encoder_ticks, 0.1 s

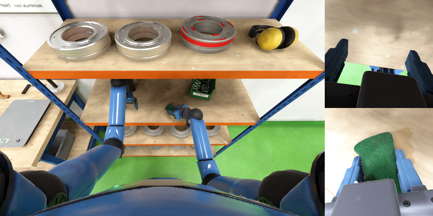R joints -7 2 101 28 -61 -37, 573 -65 25, 59 48 -65, 64 -77 0, 52. L joints 0 25 91 0 -115 0, 566 216 63, 0 0 -100, 0 -100 0, 94. Torso joints 783. Camera 99 1 749, 56 0 -83, 0 -100 0
1973,2068,3193,2367,1352,1623,52,2048,2327,3079,2048,737,2048,94,783

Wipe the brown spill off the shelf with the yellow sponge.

2020,2104,3148,2396,1333,1575,49,2047,2329,3076,2048,739,2049,94,783
